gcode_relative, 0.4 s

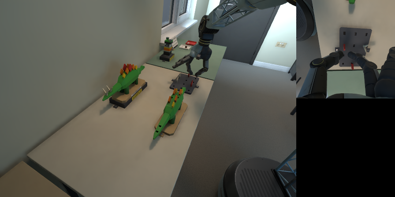R 618 -378 113, 8 -2 -100, 93 -35 8, 12, tips 0 -19 176, 30 124 157, 0 16 178, -30 124 157. Base. Camera 808 509 569, 8 -79 -61, -99 -12 2

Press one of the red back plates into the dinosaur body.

G91 G1 X0.3 Y-1.5 Z-23.2 A0.0 B0.0 C0.0 S12.5
